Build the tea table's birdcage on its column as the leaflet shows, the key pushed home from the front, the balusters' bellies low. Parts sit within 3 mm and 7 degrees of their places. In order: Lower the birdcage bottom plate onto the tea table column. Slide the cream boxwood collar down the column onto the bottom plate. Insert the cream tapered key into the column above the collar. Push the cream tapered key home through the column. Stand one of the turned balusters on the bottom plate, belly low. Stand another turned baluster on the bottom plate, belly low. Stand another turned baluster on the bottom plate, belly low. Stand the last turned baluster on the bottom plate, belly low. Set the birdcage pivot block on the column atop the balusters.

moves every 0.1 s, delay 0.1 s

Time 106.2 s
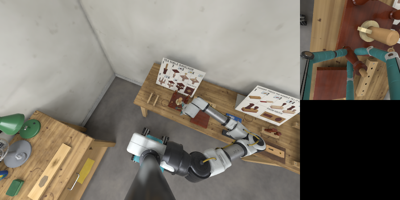C569 R573759327512594533562467571020t500487699i514509699m485509699e636679253

R497502500499500496500
R498504499499500497500
R498505499
R498505499
R499504500
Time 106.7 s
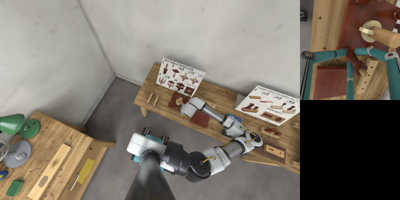C569 R573760327516593532561465572020t500486699i515509699m485510699e635680256

R499504500
R499505499
R499506499
R499506499
R499506500
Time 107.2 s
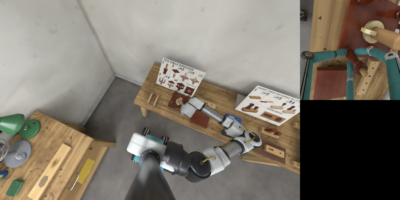C569 R573762327516593532561465572020t500486699i515509699m485510699e635681256

hold
Ri481491493
hold
Rt500512496i480490492m521491492
Rt500511497i481491493m520491493
Rt500513496i478490492m522490491
Rt500510497i483492494m518492494
Rt500503499i494497498m506497498
Rt500499500i501500500m499500500
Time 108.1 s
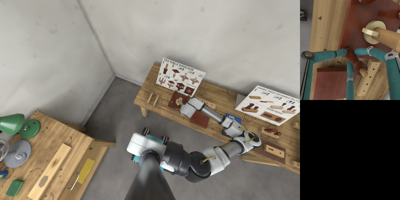C569 R573763327516593532561465572021t500486699i515510699m484510699e635682256

Rt500499500i501501500m499501500
Rt500498500i502501500m499501500
R498500499t500498500i502501500m499501500
Rt500492500i505502500m495503500
Rt500490500i506503500m493504500
Ri505502500m495502500
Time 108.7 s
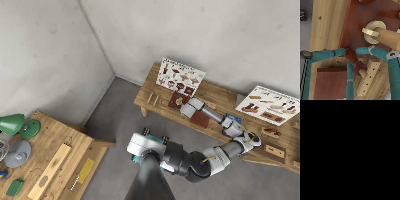C569 R573764327516593532561465572028t500482699i518512700m481512699e634682256

hold
Rm500499500
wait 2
R499489500
R499478500
R499464500
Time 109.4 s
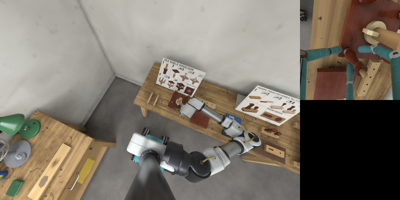C569 R573763327516593532561465572041t500474699i523514700m476513699e635681256

R499457499
R499459499500501501500
R500466499500504502500t500497500i503501500m498502500
R505471498500508505500t500491500i507504500m493504500
R512475497500513507500t500486500i512507500m488507500
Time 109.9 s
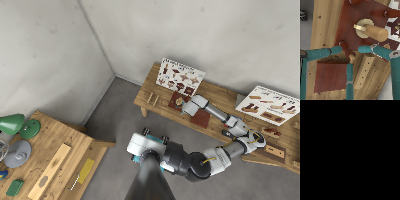C569 R573750327515594532562466571042t500473699i524514700m476514699e636676256

R522482494500517509500t500484500i514508500m486508500
R530490492500520510500t500483500i515509500m485509500
R536499490500522509500t500483500i515509500m485509500
R538506489500524508500t500483500i516509500m484509500
R538511490501524506500t500483500i516509500m484509500
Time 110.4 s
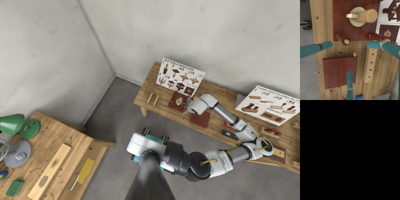C569 R581744325511595529579474556090t500448699i544526700m456526700e640672246

R537515489501525505500t500483500i515509500m485509500
R535518490502525504500t500483500i515509500m485509500
R534520490502525504500t500483500i515509500m485509500
R531523492500524505500t500483500i515509499m485508500
R529525493497523506500t500484500i515508499m485508499
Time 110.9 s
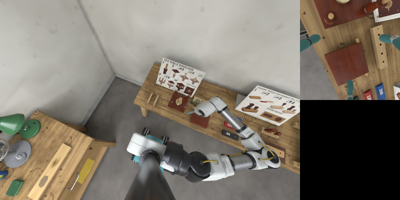C569 R596750321513596526594480527147t500420700i569540700m431540700e641672233

R526527495495523507500t500484496i515508496m486508496
R523530495493522508500t500484493i514508493m486508493e499505497
R519532497493522508500t500484490i514508490m486508490e499506501
R515534497493522508500
R512535498493523508500
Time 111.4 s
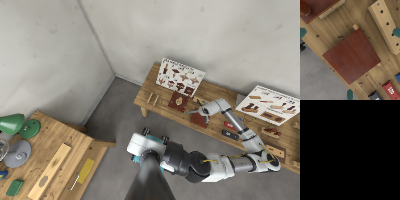C569 R606761319511598517599489498175t500392693i592553693m408553693e641673230

R510535499492523508500
R507535499492522508500
R505533500493520507500
R502528500494517505500
R500520500496513503500
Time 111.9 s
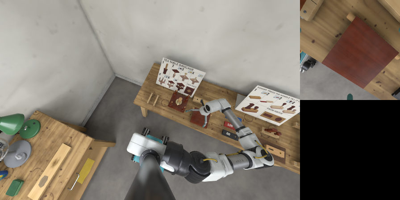C569 R610775317503600504595499470175t500387689i598556689m402556689e639679234

R499512499497508502500
hold
hold
hold
hold
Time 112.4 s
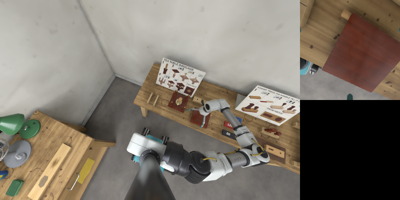C569 R610780317500600500591500459175t500387689i598556689m402556689e638682237

Rt500503502i497499502m502499502
R499501500t500505504i495497504m504498504
R499504500
R499506500t500501500i499499500m502499500
R498507499t500507503i492496504m509495504
R498507499t500502501i499499501m502499501
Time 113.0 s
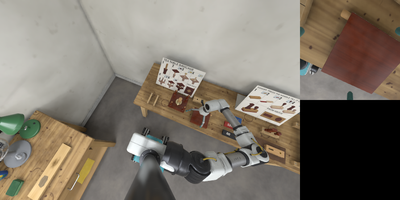C569 R610782317500600500591500459175t500392692i593554692m407554692e638682237

R498507499t500505502i494497503m506497503
R498507500t500511503i486492505m514492505
R499506500t500516505i480489507m520488507
R499506500t500496500i505503499m495503499
R498507500t500488497i509507497m491507497
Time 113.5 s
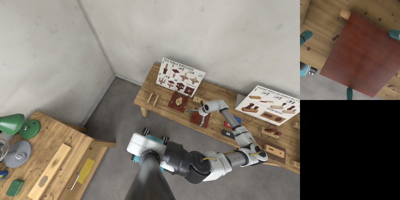C569 R610785317500600500591500459175t500408698i584547697m416547696e638683238

R498507500t500487496i510508496m490508496
Ri505503497m495503497
Ri500500499m500500499
Rt500501500i497498501m502498501
Rt500507504i493495505m507496505
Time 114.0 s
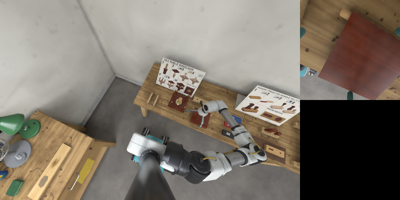C569 R610787317500600500591500459175t500394694i593554693m407554693e637684238

Rt500512506i490494507m509494507
Rt500511505i491494505m510494505
Rt500510502i490494502m511494502
Rt500511501i500501500m500501500
Rt500512500i502503499m497503499
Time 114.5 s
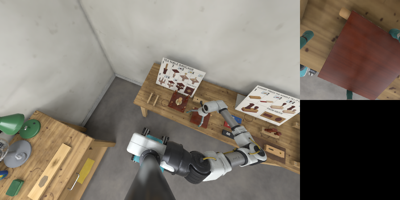C569 R610787317500600500591500459175t500409700i585547698m415547697e637684238

Rt500511500
Rt500510499i502502498m498502498
Rt500511500m499501499
Rt500511500i501501499
Rt500512500i501501500
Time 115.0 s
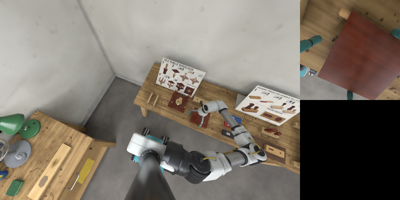C569 R610787317500600500591500459172t500428700i589551696m411551696e637684238

Rt500511500i501501500
Rt500512500
Rt500512500
Rt500502500i494496503m506497503
Rt500511499i478487508m521488508
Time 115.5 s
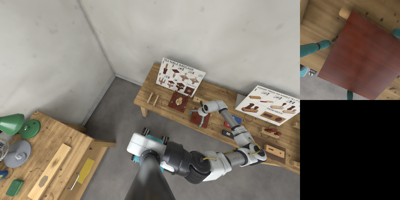C569 R610787317500600500591500459160t500447700i590552696m411551696e637684238

Rt500504500i495497503m504498503
Rt500505499i494497502m506497502
Rt500513498i478489506m523489506
Rt500525495i460479508m540478508
Rt500528495i456476508m544476508
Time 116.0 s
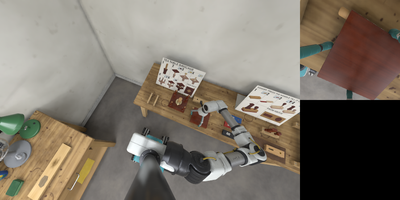C569 R610787317500600500591500459146t500454698i584546698m416547698e637684238

R499499499i456478508
Rt500523496i455480507m545481507
Rt500520496m546482507
Ri454482507
hold
Ri454483507m546484507
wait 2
Ri453484507m547484507
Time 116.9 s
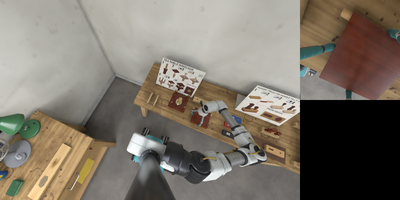C569 R610787317500600500591500459141t500459698i584544699m416545699e637684238

hold
R499498500t500519497i454485507m547485507
Ri454486507m546486507
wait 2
R498487500
R498475500t500516497i454486507m546486507
R496456501
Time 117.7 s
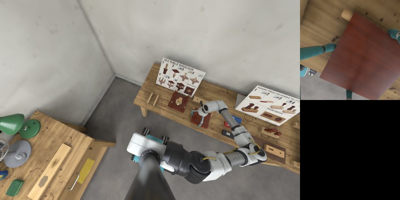C569 R610786317500600500591500459141t500460698i584546698m416546699e637684237

R493441503500500499500
R488430506
R483426509t500515498i454487507m546487507
R475427514e502481518
R468431519e500484526
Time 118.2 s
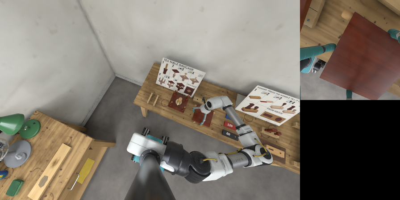C569 R607764319500600501591500459141t500460698i584546698m416546698e639676238

R459438525t500514498i454487507m547488507e496488538
R452446529e491492548
R445456533t500513498i454488507
R441465536
R438473539m547488507
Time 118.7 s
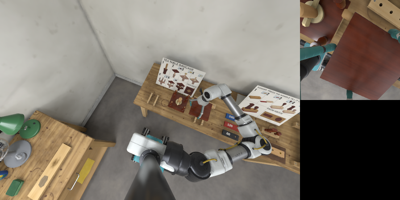C569 R593744328500600500591500459141t500461698i584546698m417547698e637673252

R436479540t500512498i453489507
R434483540
R434488540m547489507
R439496537500501499500t500511499
R446506533i453489507
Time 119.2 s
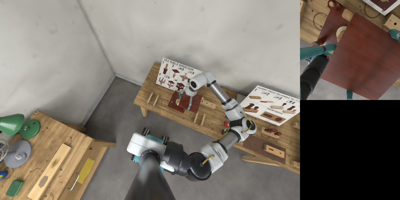C569 R567736345500600500591500459141t500461698i584547698m416547698e623674281

R460515523t500510499i453490507
R474519514
R487515506501500500500m547490507
hold
R498502500t500509499i453491507
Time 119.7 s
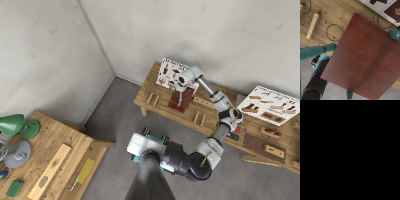C569 R556742352500600499591499458141t500461698i584547698m416547698e617677289

hold
Ri452491507m548490507
Rm548491507
R499498499t500508499
R501499498i452491507
R504500497500500500500m548491507
R504502497i452492507
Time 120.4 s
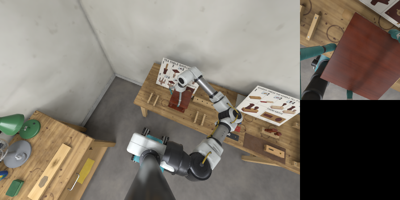C569 R555743352500600500591500458141t500461699i584547698m416547698e617678288

R502504497
R500505498
R498506499
R498506499
R498507499t500507499
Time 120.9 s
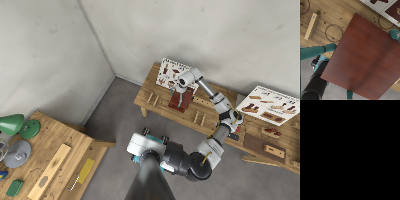C569 R557745352499600500591501458142t500461699i584548698m416547698e617679287

R499507499499499499500
R499507499
R499505499
R498502499500499500500
hold
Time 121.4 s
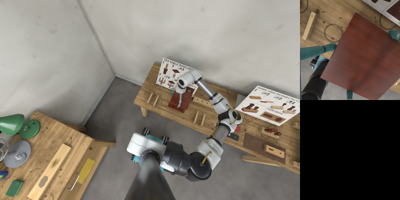C569 R557748352499600500591500459142t500461699i584548698m416547698e617680287

hold
hold
R499500499t500505499i464493507m533487507
Rt500502500i488498504m512498504
Rt500499500i501500500m500501500
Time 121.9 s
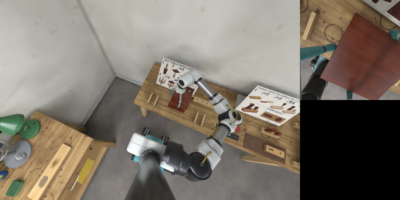C569 R557748352499600500591501459143t500460699i584548698m415546698e617681287

Rt500499500i501500500m500502500
Rt500498500i501501500m499501500
Rt500498500i501501500m499502500
Rt500493500i503502498m497503498
Rt500482500i507505495m494505495
Rt500472501i510506492m490507492
Rt500467501i512508489m488508489
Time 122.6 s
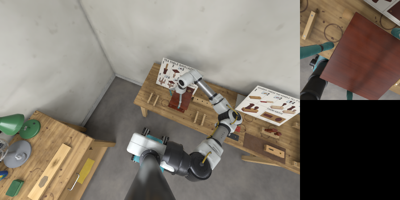C569 R557749352499600500591501459158t500450699i590551695m410551696e617681287

Rt500471501i514508489m485509489
Rt500470496
Rt500476493
hold
Rt500494497i502501499
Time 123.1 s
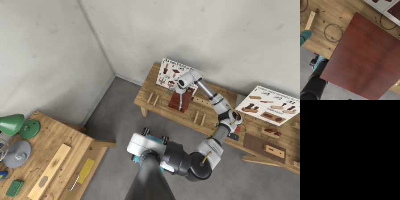C569 R557749352499600500591501459175t500400696i606561683m393562682e617681287

hold
hold
R498497500
R498489500
R498478499501500500500i499500500m501500500
R498462496505500500500i498499501m502499501
